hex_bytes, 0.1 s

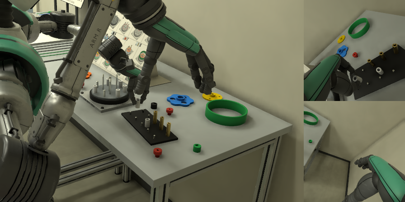R 52 256 635, 0 100 0, 95 0 33, 96, tips 15 -12 123, 21 106 124, 4 106 125, -13 107 122, -28 104 102. L -10 541 1189, 1 100 0, -85 1 -53, 3, tips 15 -32 124, 16 -58 125, 6 -44 65, -10 -41 57, -21 -41 52. Base. Camera 1469, 3 41 91, 100 -7 0

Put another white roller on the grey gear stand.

8008008008008008000008008008008008008008008008008008008008008008006F183F79C7FC7FB880FFF80C8087FD8008008008017F97F37FA7F57F2800800800800800800
